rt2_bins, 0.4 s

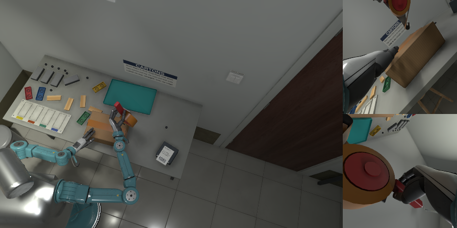R 582 -405 348, 91 -36 20, 38 92 -6, 16, tips 14 32 124, 22 62 125, 4 64 126. L 429 -171 75, 35 -15 -92, -85 37 -38, 30, tips 56 -104 74, 26 -143 97, 5 -153 101. Base. Camera -28 -658 1758, 41 -3 -91, 11 -99 8

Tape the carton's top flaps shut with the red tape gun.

0 138 201 135 116 133 136 252 128 128 128 128 128 128 128 128 128 127 124 127 128 128 129 177 128 128 128 128 128 128 128 128 128 128 128 128
